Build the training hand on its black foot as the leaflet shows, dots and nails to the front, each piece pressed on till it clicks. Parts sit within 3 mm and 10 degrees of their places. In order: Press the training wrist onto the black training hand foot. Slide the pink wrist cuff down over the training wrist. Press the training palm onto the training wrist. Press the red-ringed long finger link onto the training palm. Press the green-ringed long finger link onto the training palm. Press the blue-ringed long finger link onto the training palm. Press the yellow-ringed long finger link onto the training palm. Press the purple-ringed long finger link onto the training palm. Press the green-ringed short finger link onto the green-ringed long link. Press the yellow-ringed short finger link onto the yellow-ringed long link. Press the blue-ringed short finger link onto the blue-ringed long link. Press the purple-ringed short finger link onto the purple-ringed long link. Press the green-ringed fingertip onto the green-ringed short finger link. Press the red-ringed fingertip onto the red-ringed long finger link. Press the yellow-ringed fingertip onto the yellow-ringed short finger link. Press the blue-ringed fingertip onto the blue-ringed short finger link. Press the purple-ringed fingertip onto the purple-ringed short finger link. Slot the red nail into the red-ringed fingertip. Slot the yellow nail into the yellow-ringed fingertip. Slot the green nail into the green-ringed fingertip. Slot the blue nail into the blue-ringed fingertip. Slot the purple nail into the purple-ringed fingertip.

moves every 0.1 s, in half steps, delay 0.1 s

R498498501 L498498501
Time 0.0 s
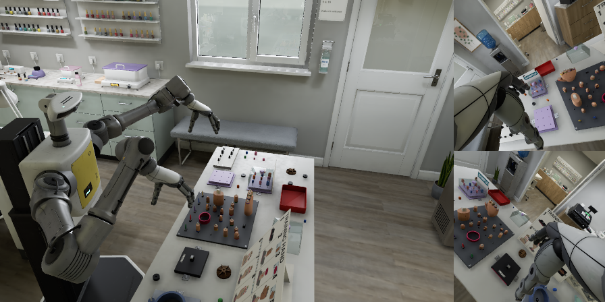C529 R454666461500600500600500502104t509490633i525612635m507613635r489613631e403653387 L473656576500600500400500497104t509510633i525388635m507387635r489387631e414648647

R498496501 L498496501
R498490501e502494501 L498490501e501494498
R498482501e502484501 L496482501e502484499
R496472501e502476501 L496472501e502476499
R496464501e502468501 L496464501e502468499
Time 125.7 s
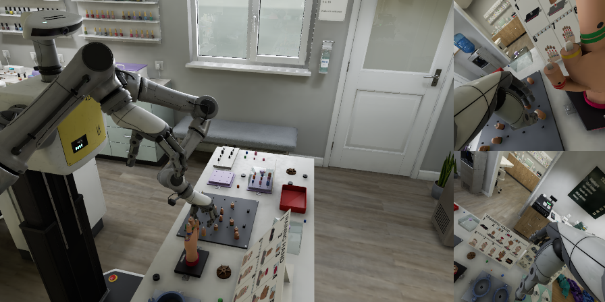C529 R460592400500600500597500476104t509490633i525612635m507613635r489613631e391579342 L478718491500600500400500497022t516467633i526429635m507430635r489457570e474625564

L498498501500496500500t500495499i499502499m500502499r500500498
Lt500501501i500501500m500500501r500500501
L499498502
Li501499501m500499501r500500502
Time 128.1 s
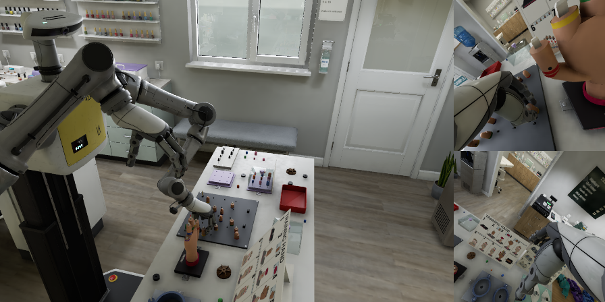C529 R460592400500600500597500476104t509490633i525612635m507613635r489613631e391579342 L477727491500600500400500495011t516464635i526439636m507435637r489457571e472631562

Lt501491497i499503498m499504497r500500498
Lt501491498i499501498m500504498r500500497
L499498502t501492498m500503499r500500497
L499494502t501493498i499503499r500500497
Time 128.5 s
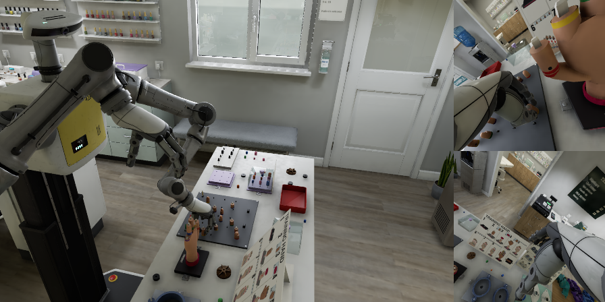C529 R460592400500600500597500476104t509490633i525612635m507613635r489613631e391579342 L477727491500600500400500495010t516464634i526439636m507436635r489457569e472631562

L499488502t501494498r500500497
L499482502
L499474502t500494499r500499498
L498468501
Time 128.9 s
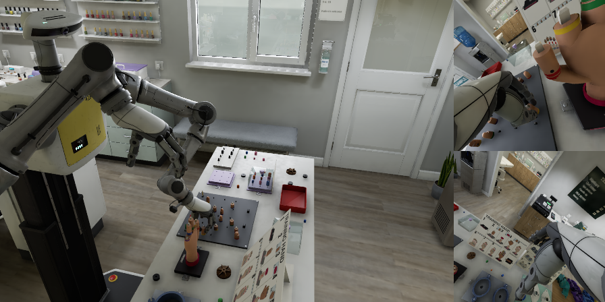C529 R460592400500600500597500476104t509490633i525612635m507613635r489613631e391579342 L477725491500600500400500495010t516464634i526439636m507435636r489457566e473629563

L498472501
L498480501
L499490502
hold
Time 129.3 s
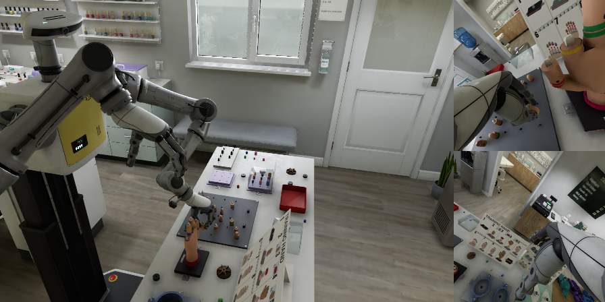C529 R460592400500600500597500476104t509490633i525612635m507613635r489613631e391579342 L477720491500600500400500495010t516464635i526439636m507435636r489456565e473627564

hold
hold
L498492499e507488494
L497478495
L495444483502502499500
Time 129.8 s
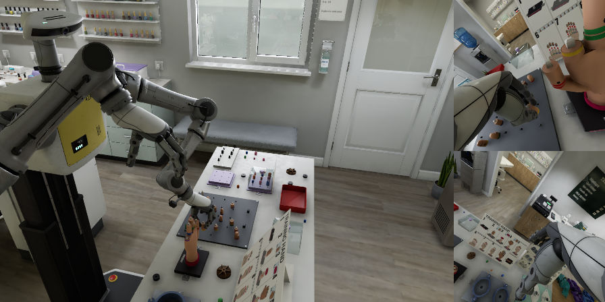C529 R460592400500600500597500476104t509490633i525612635m507613635r489613631e391579342 L477719491500600500400500496010t516464635i526439636m507435636r489456565e474625563

L490412472e520454480
L490390463502502501500t500493498i500503499e523440471
L487386460504500501500t500492498m499504498r500499499e526432464
L488392454t500492498m499505498r500499498e521440455
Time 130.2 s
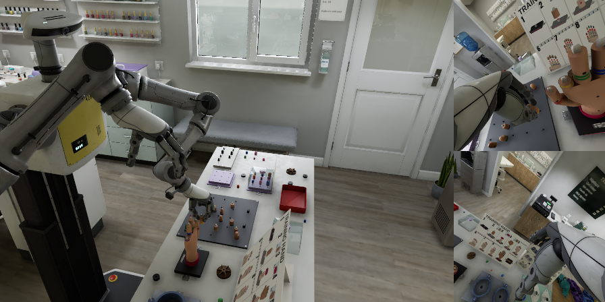C529 R460592400500600500597500476104t509490633i525612635m507613635r489613631e391579342 L476704486500600501400500496010t516464635i526439636m507435636r489456565e477618560

L486408446504502499500t500491498e517452448
L480434427504502501500t500492497i499503499m500505498r500500498e511472425
L475460414t500492498e504490406
L479480431t500492498e500494423
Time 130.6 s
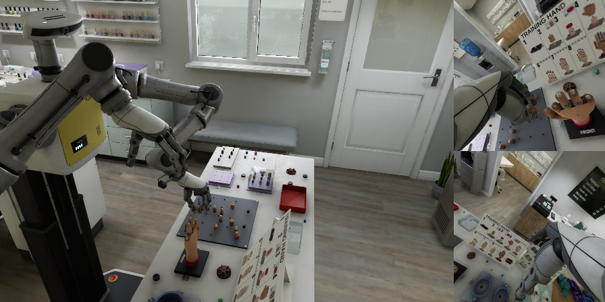C529 R460592400500600500597500476104t509490633i525612635m507613635r489613631e391579342 L472685472500600504400500497009t516463634i526439636m506435636r489455563e481608544

L488494462t500492498e499498459
L495498489t500492498r500499500e498502486
Lt500492498
Lt499492498
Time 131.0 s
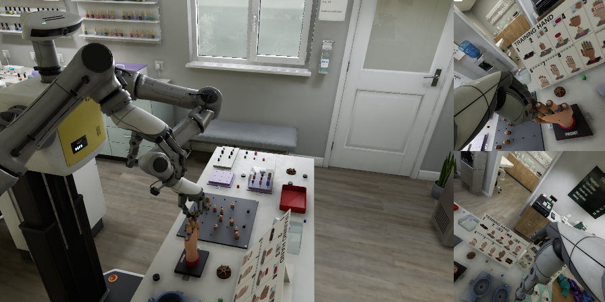C529 R460592400500600500597500476104t509490633i525612635m507613635r489613631e391579342 L470683464500600504400500497009t516463635i526439636m507435636r489454562e481608538

Lt499492498
Lt499492497
Lt499492497
Lt499492497
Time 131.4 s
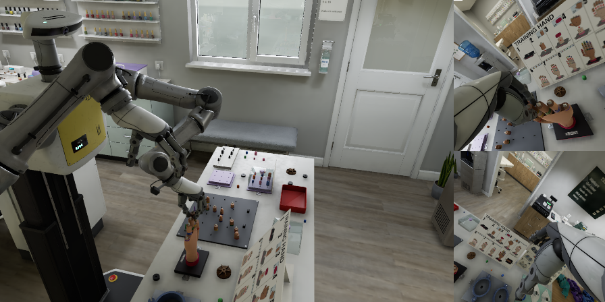C529 R460592400500600500597500476104t509490633i525612635m507613635r489613631e391579342 L470684464500600504400500497009t516463634i526439636m507435636r489454562e481608538

Lt499492498
Lt499492498
Lt499492498
L499498502t499492498
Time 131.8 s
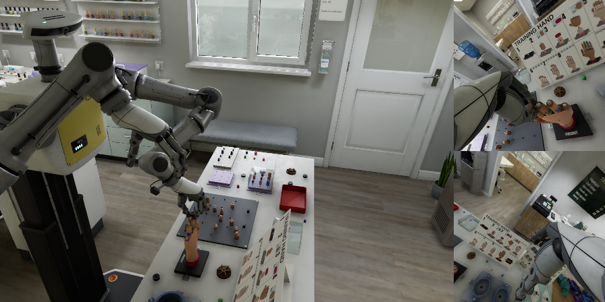C529 R460592400500600500597500476104t509490633i525612635m507613635r489613631e391579342 L470683464500600504400500497009t516463634i526439636m507435636r489454562e481608539

Lt499492498
L499498502499502498500t499492498
L499500502t499492498
L497502505497502495500t499492498
L497506505496504493500t499492498
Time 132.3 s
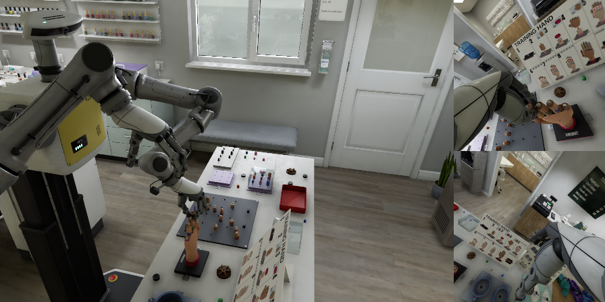C529 R460592400500600500597500476104t509490633i525612635m507613635r489613631e391579342 L470684464501600504400501498009t516463635i526439636m507435636r489454562e481608539

L497510505t499492498
L499512502t499492498
L499512502t498492497
L499510502t498492497
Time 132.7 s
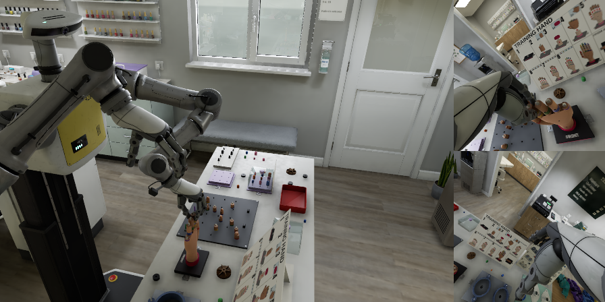C529 R460592400500600500597500476104t509490633i525612635m507613635r489613631e391579342 L470686464504600502400504500009t516463635i526439636m507435636r489454562e480610539

L499508502t498492497
L499504502t498492498
Lt498492498
Lt498492498
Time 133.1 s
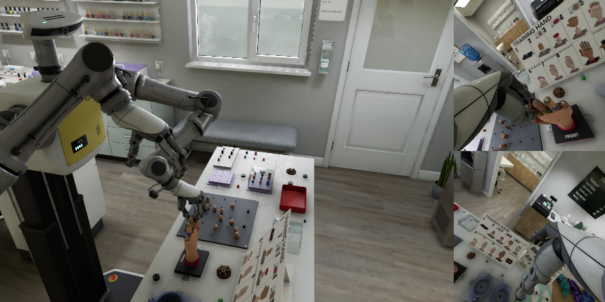C529 R460592400500600500597500476104t509490633i525612635m507613635r489613631e391579342 L470687464504600502400504500009t516463634i526439636m507435636r489454562e480611539

Lt498492498
Lt498492498
Lt498490497i499504499m500506498
Lt499483494i498507497m500509496
L499500502t500477491i498510496m500512494
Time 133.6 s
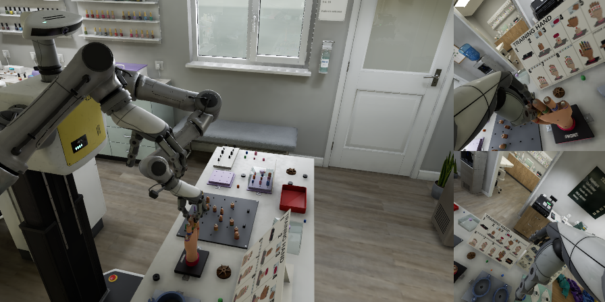C529 R460592400500600500597500476104t509490633i525612635m507613635r489613631e391579342 L470687464504600502400504500009t516463634i526439636m507435636r489454562e480611539

L499502502t500477491r500500499
L499504502t499484495i498506498m499509496r500500498
L499508502t498485495i498506498
L499512502t499482494i498507498m499511496
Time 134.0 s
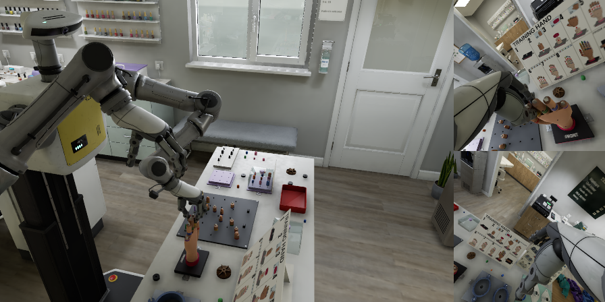C529 R460592400500600500597500476104t509490633i525612635m507613635r489613631e391579342 L470688464504600502400504500008t517462634i526440635m507436636r489454561e480612539

L499514504t499480493i498509497m500512495
L499516504t499478491i498510496
Lt499478491
Lt502478492i497510496
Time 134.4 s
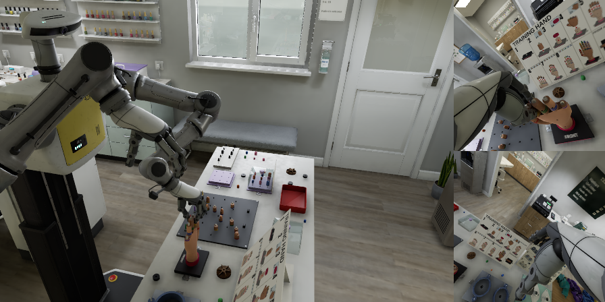C529 R460592400500600500597500476104t509490633i525612635m507613635r489613631e391579342 L470689464504600502400504500007t517462634i526441635m507436635r489454560e480612539

Lt502478492
Lt502478492
Lt502478492
L499508504t502478492
L499502504t502478492
L499496502t502478492
L499492502t502478492e503488497
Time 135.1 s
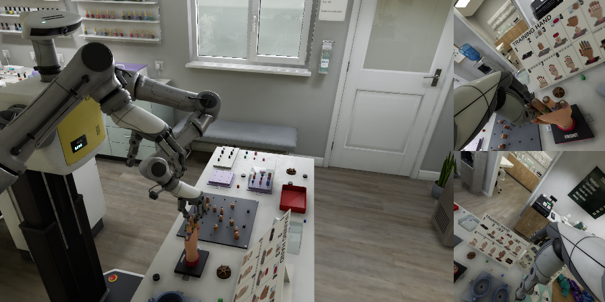C529 R460592400500600500597500476104t509490633i525612635m507613635r489613631e391579342 L470688464504600502400504500007t517462634i525441635m507436635r489454560e480612539

L497492503t502477492i498511496m499512495
Lt502480493i498510496m499511495r500499500
Lt502478492i498511496m499512495
Lt502478491m499512494
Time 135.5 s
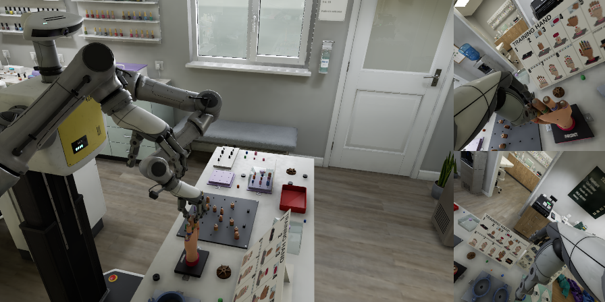C529 R460592400500600500597500476104t509490633i525612635m507613635r489613631e391579342 L470688464504600502400504500008t517462634i526440635m507436636r489454560e480611539

Lt502483494i498508497m499509496
Lt500494499i499503499m500503499
L499496502t500501500i500499500m501500500
Lm500499500
L499500504t500500499i500499500
Lt500500499i499499500m500499500
Lt500502500i499497500m500497500
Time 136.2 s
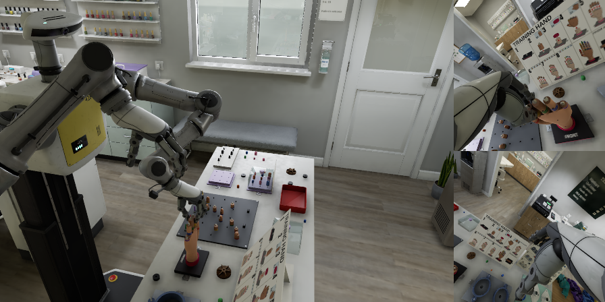C529 R460592400500600500597500476104t509490633i525612635m507613635r489613631e391579342 L470688464504600502400504500012t516464634i527439636m507434636r489453560e480611539

Lt499506500i500490499m500493499r500502503
L499498502t499508500i500488499m500494499r500501505
L499494502t499504500i500492499m500498499r500501506
L497488505i500498500m500501500r500501506
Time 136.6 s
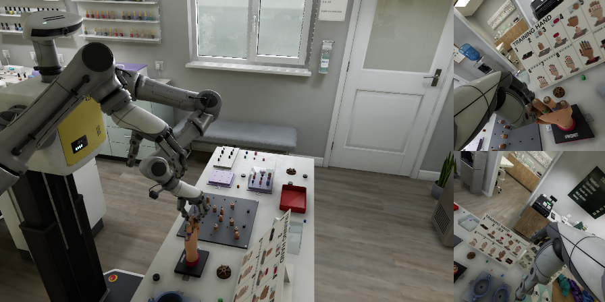C529 R460592400500600500597500476104t509490633i525612635m507613635r489613631e391579342 L471688464504600502400504500026t515470634i526429635m507428635r489454564e480611539

L500482516500498500500t500499500r500501505
L506482531498496501500t500498500i500499501m500501500r500502505
L514506560498492501500i500502501m500501500
L521536586498490501500t500494499i499501500m500503499r500501501e497508573
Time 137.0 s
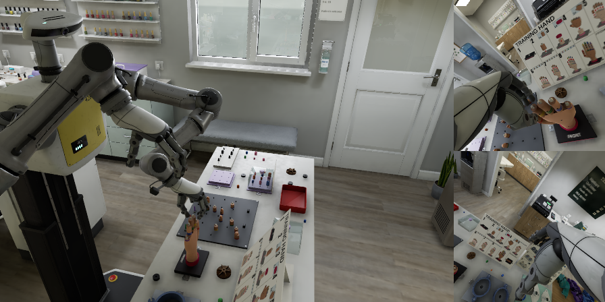C529 R460592400500600500597500476104t509490633i525612635m507613635r489613631e391579342 L472685468504600501400504498025t515470634i526427635m507429635r489456571e481610546

L525552601501488502500t500499500m500501500
L525554603501488502500i500501500
L525554601499488502500e483514590
L524554599498488501500e480510586
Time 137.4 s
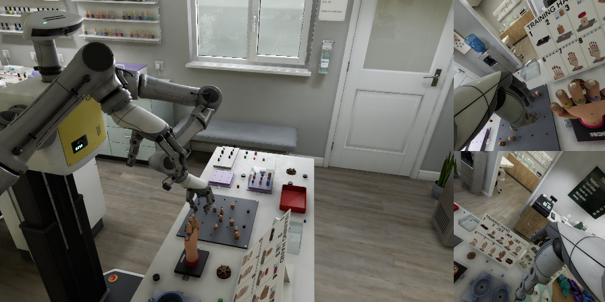C529 R460592400500600500597500476104t509490633i525612635m507613635r489613631e391579342 L477696488502600501401502490021t516468634i526429635m507431635r489457571e478613564

L524552599498488501500t500501500e475510585
L523554602498488501500e472510582
L525554601499488502500e471506576
L524552599499488502500e469504570
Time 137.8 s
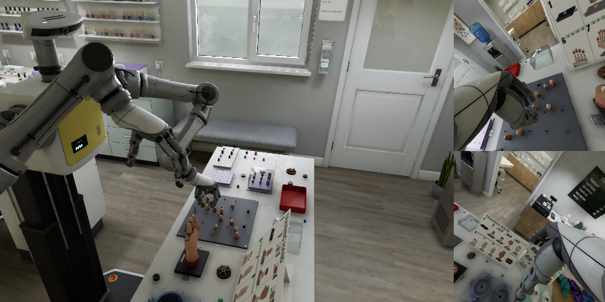C529 R460592400500600500597500476104t509490633i525612635m507613635r489613631e391579342 L482705506502600500402502482022t515468634i526430636m507430635r489457571e474614577

L523548595500488500500e471502562
L521544586500490500500e474502550
L513530557500494500500
L506514530500496500500
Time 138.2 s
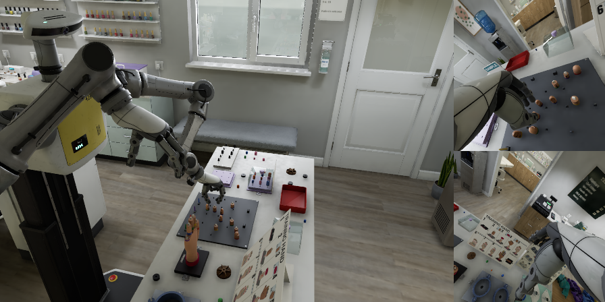C529 R460592401500600500597500476104t509490633i525612635m507613635r489613631e391579342 L487716525500600500403500474022t515469634i526430636m507430635r489457571e468615590

L501502510
hold
hold
hold
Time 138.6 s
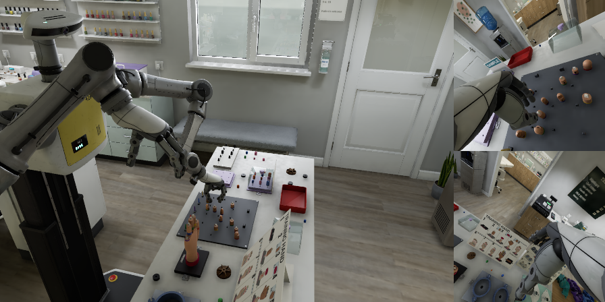C529 R460592400500600500597500476104t509490633i525612635m507613635r489613631e391579342 L488718529500600500404500473022t515469634i526430636m507430635r489457571e467615593

hold
hold
L499498498
hold
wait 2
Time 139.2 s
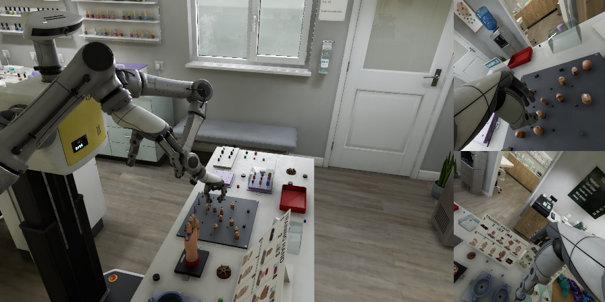C529 R460592401500600500597500476104t509490633i525612635m507613635r489613631e391579342 L488718529500600500404500473022t515469634i526430636m507430635r489457571e467615592

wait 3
L498502501
L496510499
L494526500
L494542500
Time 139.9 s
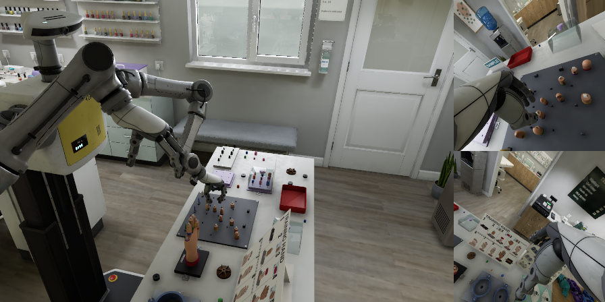C529 R460592400500600500597500476104t509490633i525612635m507613635r489613631e391579342 L488720528500600500404500473022t515469634i526430636m507430635r489457571e467617592

L496546501498498501500e498530484
L498540501
L499524502
L498510501
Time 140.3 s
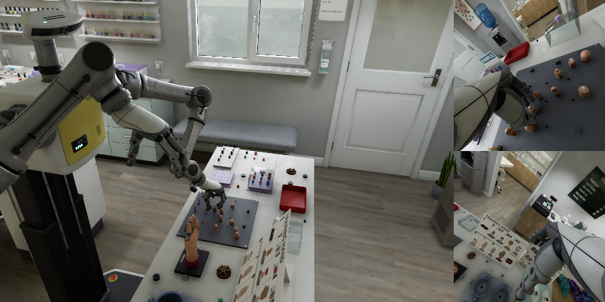C529 R460592400500600500597500476104t509490633i525612635m507613635r489613631e391579342 L487728528500600500404500472022t515469634i526430636m507430635r489457571e466622590

hold
hold
Lt500499500i500503500m500502500
Lt501496500i500506500m500505500
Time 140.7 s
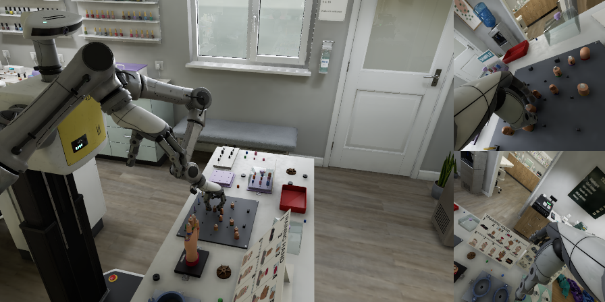C529 R460592400500600500597500476104t509490633i525612635m507613635r489613631e391579342 L487729528500600500404500472022t515469634i526430636m507431635r489457571e466623590

Li500506500
Lt501496500i500506500m500505500
Lt501497501i500506500m500505500
Lt500497501i500506500m500505500
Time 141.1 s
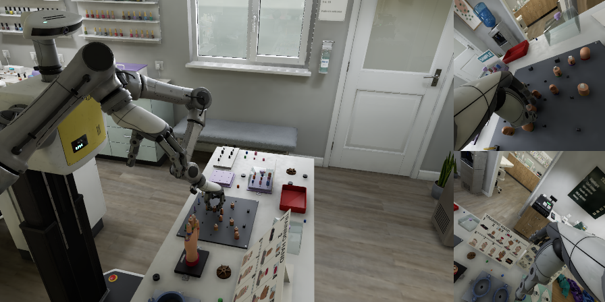C529 R460592400500600500597500476104t509490633i525612635m507613635r489613631e391579342 L487729528500600500404500472011t516465634i526438636m507436636r489457571e466623590

Lt500501500i500507500m500500499
Lt500496499i499502499m500502499
Lt501491497i499503498m500504498r500500498
Lt501492498i499500499m500503499r500500497
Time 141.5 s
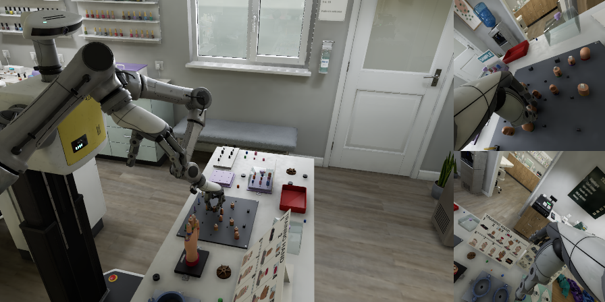C529 R460592400500600500597500476104t509490633i525612635m507613635r489613631e391579342 L487729528500600500404500472009t516464635i526441636m507437635r489457570e466623590

Lt501493498r500500497
Lt500494499i499502499r500500497
L498494501t500495499m499504499r500499497
L498488501
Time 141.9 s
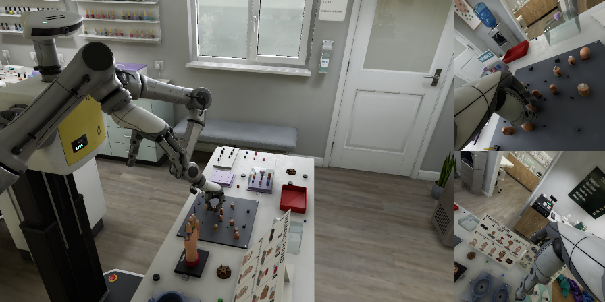C529 R460592400500600500597500476104t509490633i525612635m507613635r489613631e391579342 L487729528500600500404500472009t516463635i526440636m507437636r489457567e466623590

L498482501
L498474501
L498468501
L499472502
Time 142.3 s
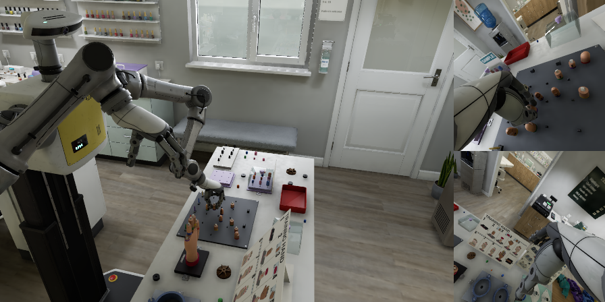C529 R460592400500600500597500476104t509490633i525612635m507613635r489613631e391579342 L487725528500600500404500472008t516464635i526441635m506437636r489456565e466621591

L499482502e508484498
L498490501e507490494
hold
Lt500494498r500499499
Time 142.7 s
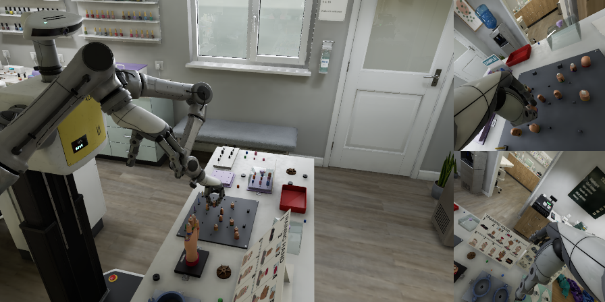C529 R460592400500600500597500476104t509490633i525612635m507613635r489613631e391579342 L487722528500600500404500472008t516464635i526441635m506437636r489456565e467618591

Lt500494498
L498498501500502500500t500495498
L499496496500504500500t499495498
L501492489500512500500t499495498
